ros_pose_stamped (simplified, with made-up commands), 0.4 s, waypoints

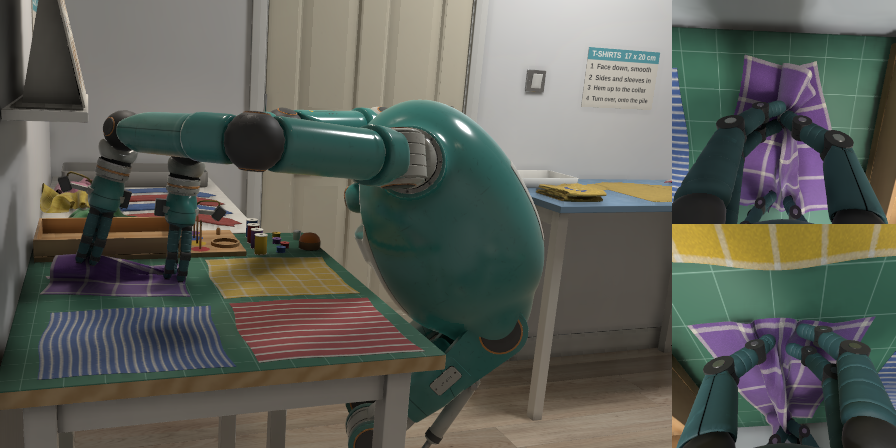R 496 264 18, 9 6 -99, -33 94 3, 17, tips 0 -18 146, 12 22 147, -12 9 147. L 641 310 51, 26 11 -96, 32 -95 -2, 0, tips 0 5 143, 12 -6 146, -12 -8 145. Base. Camera 205 1540 412, 0 -98 -22, -100 -1 6
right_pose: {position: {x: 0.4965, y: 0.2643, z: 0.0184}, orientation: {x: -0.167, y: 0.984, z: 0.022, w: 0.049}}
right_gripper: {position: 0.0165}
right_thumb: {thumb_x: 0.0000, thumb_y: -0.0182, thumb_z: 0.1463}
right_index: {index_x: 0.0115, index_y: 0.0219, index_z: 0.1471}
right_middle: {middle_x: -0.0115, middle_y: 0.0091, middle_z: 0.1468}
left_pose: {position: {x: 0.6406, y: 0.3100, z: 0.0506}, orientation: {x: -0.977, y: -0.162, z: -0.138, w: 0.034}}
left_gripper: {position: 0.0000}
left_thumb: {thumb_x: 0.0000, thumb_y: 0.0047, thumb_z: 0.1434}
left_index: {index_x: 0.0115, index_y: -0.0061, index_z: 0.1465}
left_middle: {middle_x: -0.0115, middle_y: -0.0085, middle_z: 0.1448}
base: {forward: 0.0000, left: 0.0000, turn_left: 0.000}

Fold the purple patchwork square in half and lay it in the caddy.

right_pose: {position: {x: 0.4956, y: 0.2668, z: 0.0138}, orientation: {x: -0.168, y: 0.984, z: 0.026, w: 0.048}}
right_gripper: {position: 0.0126}
right_thumb: {thumb_x: 0.0000, thumb_y: -0.0180, thumb_z: 0.1460}
right_index: {index_x: 0.0115, index_y: 0.0209, index_z: 0.1469}
right_middle: {middle_x: -0.0115, middle_y: 0.0019, middle_z: 0.1469}
left_pose: {position: {x: 0.6412, y: 0.3107, z: 0.0501}, orientation: {x: -0.977, y: -0.162, z: -0.137, w: 0.034}}
left_thumb: {thumb_x: 0.0000, thumb_y: -0.0019, thumb_z: 0.1400}
left_index: {index_x: 0.0115, index_y: 0.0025, index_z: 0.1430}
left_middle: {middle_x: -0.0115, middle_y: -0.0049, middle_z: 0.1435}
base: {forward: -0.0001, left: 0.0000, turn_left: 0.000}
